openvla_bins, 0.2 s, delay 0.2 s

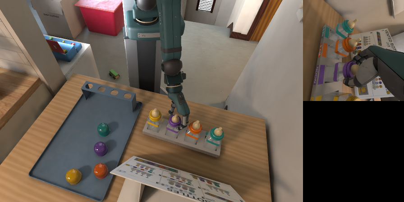R 103 82 794, -22 69 68, 53 68 -51, 48, tips 14 16 124, 21 79 125, 4 79 125. Base. Camera 812, 2 -60 -80

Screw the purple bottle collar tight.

127 128 128 127 208 151 87 128 126 128 128 129 128 128 128 128 128 128 128
